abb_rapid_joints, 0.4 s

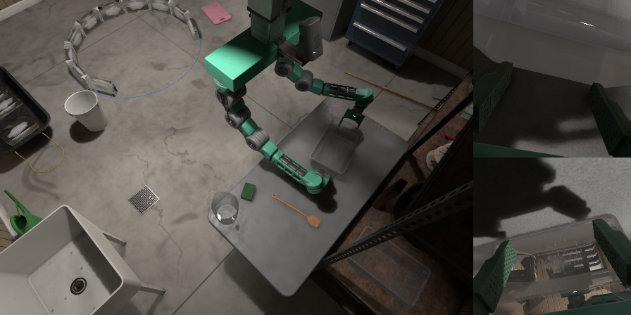R joints -4 15 29 46 84 -117 124, 519 -26 767, -15 70 -70, -98 -21 0, 89. L joints 29 -11 52 50 91 -130 126, 453 306 767, 14 -69 -71, -98 -21 1, 88. Torso joints 402. Base. Camera 674 -823 2233, -35 31 -88, 70 71 -2
T_ROB_R: MoveAbsJ [-4.3,15.2,28.5,45.9,84.5,-117.2,123.5], vmax, fine, tool0;
T_ROB_R: g_MoveTo 89.5;
T_ROB_L: MoveAbsJ [29.5,-10.9,52.0,50.3,90.7,-129.8,125.5], vmax, fine, tool0;
T_ROB_L: g_MoveTo 87.5;
Set_torso [401.7];
Set_base [0.0,0.0,0.0];

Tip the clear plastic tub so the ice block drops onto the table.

T_ROB_R: MoveAbsJ [-2.2,13.1,29.8,50.7,85.3,-112.1,117.0], vmax, fine, tool0;
T_ROB_R: g_MoveTo 90.5;
T_ROB_L: MoveAbsJ [24.5,-10.6,51.1,54.2,90.4,-121.0,118.4], vmax, fine, tool0;
T_ROB_L: g_MoveTo 90.8;
Set_torso [403.2];
Set_base [-0.2,0.0,0.0];
